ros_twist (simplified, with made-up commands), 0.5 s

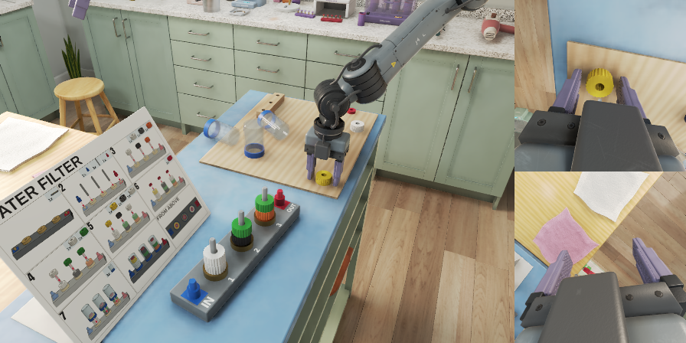R 429 -382 353, 46 -14 -88, -29 -96 1, 94. L 159 257 24, 0 0 -100, 39 -92 0, 55. Base. Camera 839 780 638, -54 -61 -58, -74 67 -1

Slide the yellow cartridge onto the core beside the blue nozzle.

right_twist: {linear: {x: 0.000, y: 0.000, z: 0.000}, angular: {x: 0.00, y: 0.00, z: 0.00}}
right_gripper: {position: 0.094}
left_twist: {linear: {x: 0.000, y: 0.000, z: -0.001}, angular: {x: 0.00, y: 0.00, z: 0.00}}
left_gripper: {position: 0.032}
cmd_vel: {linear: {x: 0.000, y: 0.000}, angular: {z: 0.000}}
